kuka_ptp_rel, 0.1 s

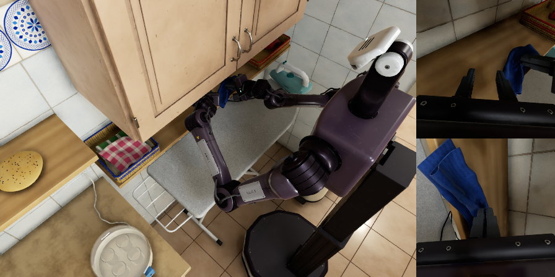R joints 22 25 -48 107 35 -64 -68, 618 -116 1168, 86 -6 -51, 51 -4 86, 3. L joints 32 20 -19 97 -57 -33 -131, 631 29 1221, 60 -62 -50, -72 -70 0, 35. Torso joints 944. Base. Camera -3 674 2140, 41 -42 -81, -73 -68 -2

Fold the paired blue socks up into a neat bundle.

R: PTP_REL {A1 -0.09, A2 -1.49, A3 2.11, A4 -0.31, A5 -2.53, A6 -2.59, A7 -0.20}
R: GRIP(0.0)
